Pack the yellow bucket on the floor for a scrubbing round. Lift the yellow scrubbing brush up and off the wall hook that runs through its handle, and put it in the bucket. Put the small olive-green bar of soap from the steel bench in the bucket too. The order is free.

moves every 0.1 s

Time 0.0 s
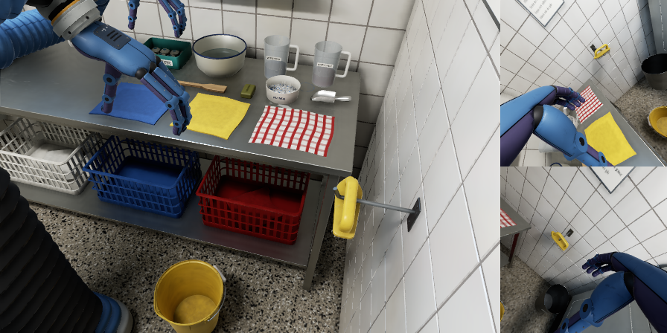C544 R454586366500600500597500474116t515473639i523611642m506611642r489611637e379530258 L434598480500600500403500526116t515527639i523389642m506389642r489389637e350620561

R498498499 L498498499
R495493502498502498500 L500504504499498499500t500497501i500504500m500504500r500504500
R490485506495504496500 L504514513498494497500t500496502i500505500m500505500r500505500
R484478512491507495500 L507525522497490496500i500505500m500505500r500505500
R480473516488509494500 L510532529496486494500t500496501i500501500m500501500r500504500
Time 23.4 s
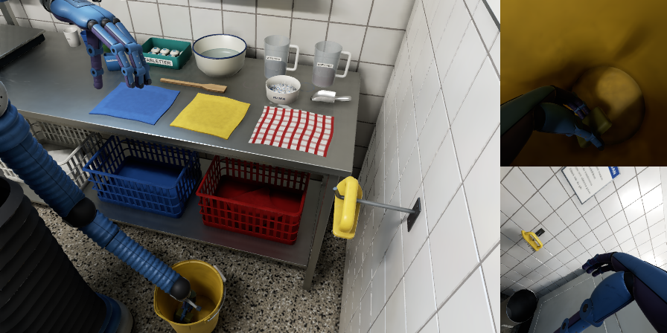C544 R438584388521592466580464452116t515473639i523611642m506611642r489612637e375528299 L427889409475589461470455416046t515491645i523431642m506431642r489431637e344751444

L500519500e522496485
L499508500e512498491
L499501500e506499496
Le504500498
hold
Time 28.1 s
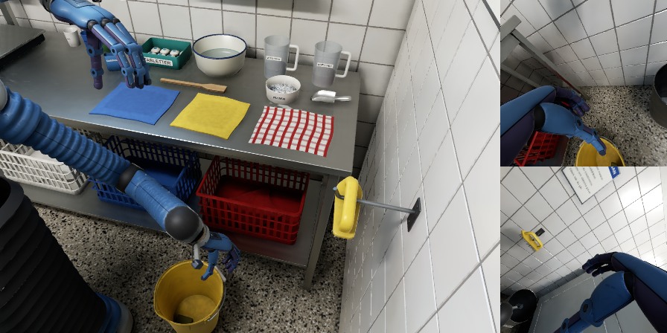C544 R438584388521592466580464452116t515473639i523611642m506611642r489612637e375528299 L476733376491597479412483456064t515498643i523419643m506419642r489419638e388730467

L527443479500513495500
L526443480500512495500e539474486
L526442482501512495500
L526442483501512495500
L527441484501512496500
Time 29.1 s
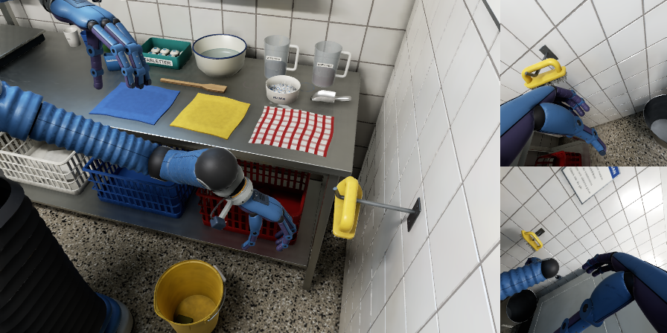C544 R438584388521592466580464452116t515473639i523611642m506611642r489612637e375528299 L507673362498599488400498497064t515498643i523419643m506419642r489419638e427695451

L536444500503511496500
L537446503503511496500
L539449506503510496500
L542452508503510496500
L545456509504510495500
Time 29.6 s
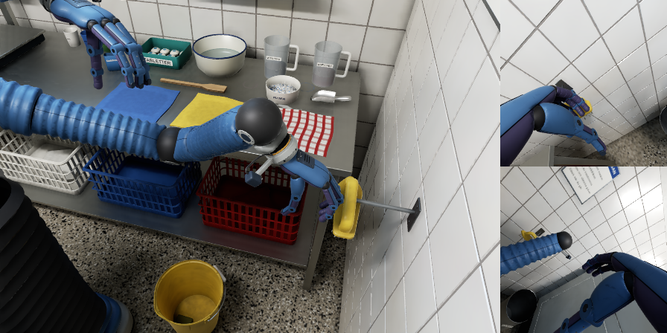C544 R438584388521592466580464452116t515473639i523611642m506611642r489612637e375528299 L527649365502600493401503516064t515498643i523419643m506419642r489419638e440672447

L547461509504509495500
L546473508503507496500
L541485505502505497500
L531497501502503498500e505482492
L519502498
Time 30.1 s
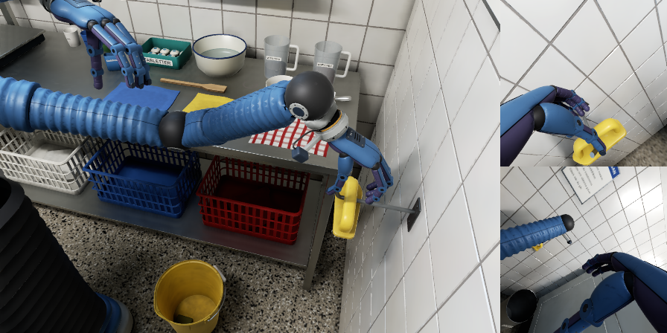C544 R439584388521592466580464452116t515473639i523611642m506611642r489612637e375528299 L551638369506600499404506528064t515498643i523419643m506419642r489419638e446654442

L508503498
hold
hold
hold
hold
L499498499
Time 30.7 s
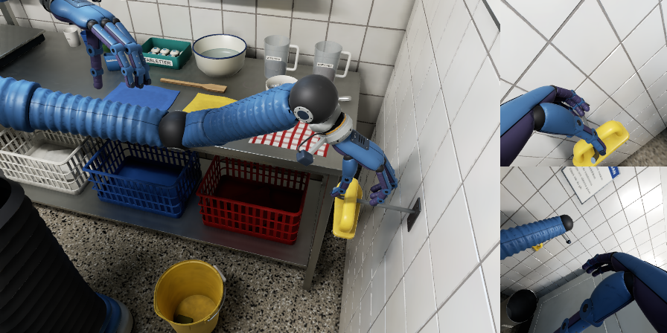C544 R438584388521592466580464452116t515473639i523611642m506611642r489612637e375528299 L553639369507600499404507528064t515498643i523419643m506419642r489419638e447654441

L499503500t500496501i500504500m500504500r500504500
L497511501t500495501i500506500m500505500r500505500
L497518502m500505500r500505500
L499520501t500496500i500506500m500505500r500505500
L499519500t500496500i500506500m500505500r500505500
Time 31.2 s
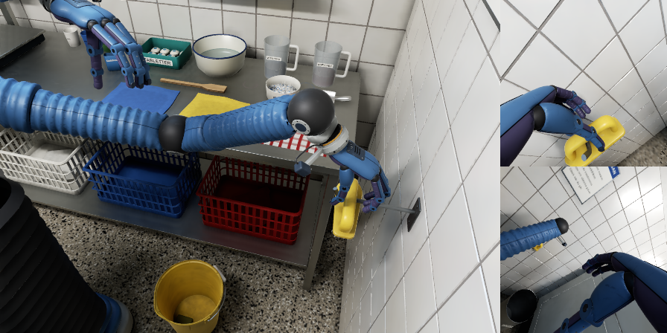C544 R438584389521592466580464452116t515473639i523611642m506611642r489612637e375528299 L553647370507600499404507528051t515492644i523427643m506426642r489426638e445659443

L499514499t500496500i500506500m500505500r500506500
L499508499t500495501i500506500m500505500r500506500
Lt500495501i500506500m500505500r500506500
Lt500495500i500506500m500505500r500506500
Li500506500m500505500r500506500
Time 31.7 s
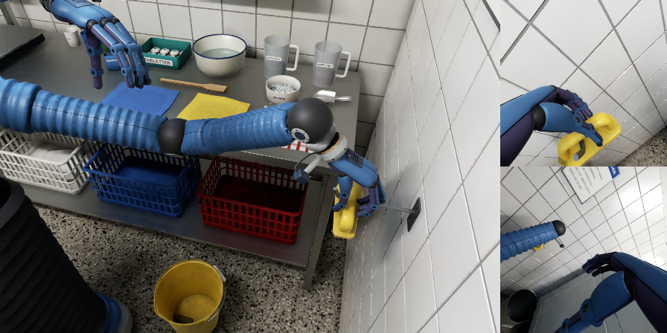C544 R438584388521592466580464452116t515473639i523611642m506611642r489612637e375528299 L553651369507600499404507528035t515485645i523436643m506434642r489435638e444662444

L499498499t499497500i500506500m500505500r500506500
Lt499495500i500506500m500505500r500506500
Lt500495500i500506500m500505500r500506500
Lt500501500i500501499m500505500r500501499
Lt500501500m500505500
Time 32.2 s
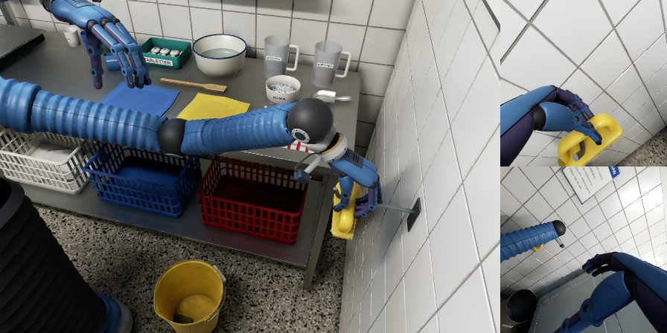C544 R438584388521592466580464452116t515473639i523611642m506611642r489612637e375528299 L553651369507600499404507528028t515484644i524441643m506441643r489441638e444662444

Lt500495500i499506498m500501499r500502499
Lt501481501i498511497m500503498
Lt501469499i497516494m500506496r501503499
Lt501466499i497518493m500508497r501504498
Lt501468498m500508496r500505498
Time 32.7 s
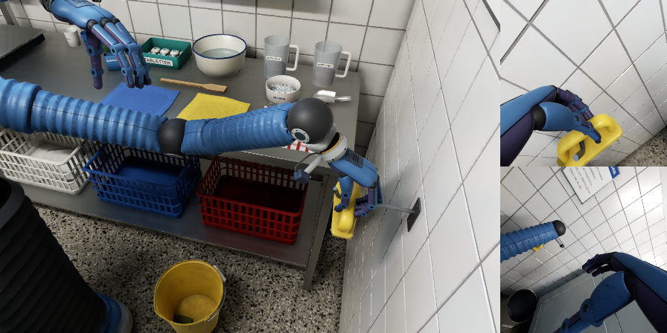C544 R438584388521592466580464452116t515473639i523611642m506611642r489612637e375528299 L553651369507600499404507528023t515480645i523442643m506441642r490441637e444662444

Lt502469498r500505498
Li497519492
L498497499
L498495499
L499494499
hold
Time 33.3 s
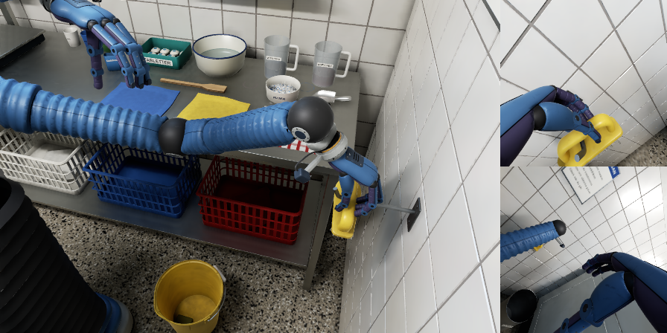C544 R438584388521592466580464452116t515473639i523611642m506611642r489612637e375528299 L553650369507600498404507528024t515480645i523442643m506441642r489441637e444661443

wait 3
L498497500
L497497499
hold
L498497499
hold
hold
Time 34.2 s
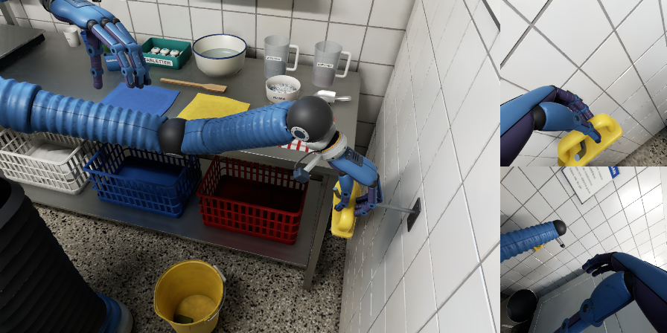C544 R438584388521592466580464452116t515473639i523611642m506611642r489612637e375528299 L552650369507600498404507528024t515480645i523442643m506441642r489441637e444661443

L497495499502500506500
L496493499505500513500
L495491499506500517500
L494490499506499517500
L491490499506499516500
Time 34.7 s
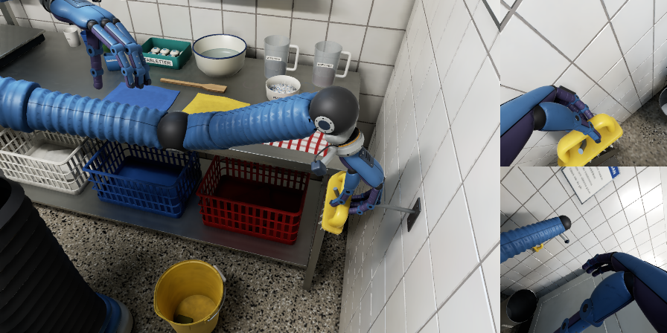C544 R438584388521592466580464452116t515473639i523611642m506611642r489612637e375528299 L549647370482598506406481526024t515480645i523442643m506441642r489441637e447650435

L489489501506500514500
L487489502504501509500
L485490503501500504500
L481490503499500498500t502470498i498518493m500508497
L478490505497501494500
